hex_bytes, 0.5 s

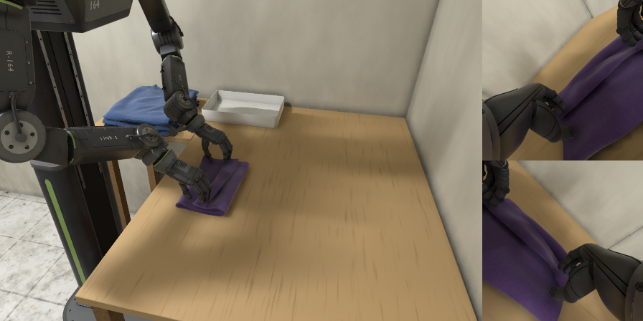R -116 581 735, 16 99 -3, 97 -16 -19, 33, tips 12 17 105, 18 62 105, 3 62 105, -11 63 102, -23 64 92. L -70 580 914, 16 99 -5, -94 17 29, 33, tips 12 -17 104, 17 -62 105, 3 -62 105, -10 -63 102, -23 -64 92. Base. Camera 612, 0 54 84, 100 0 0

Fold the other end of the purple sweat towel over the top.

81776E7DB9128018027BA7FE7DD80080182780080082880180082680080082580180D8897D86FB8048007BA7FF8148008017CF8017FF7D88008007D98007FF7E2801800800800
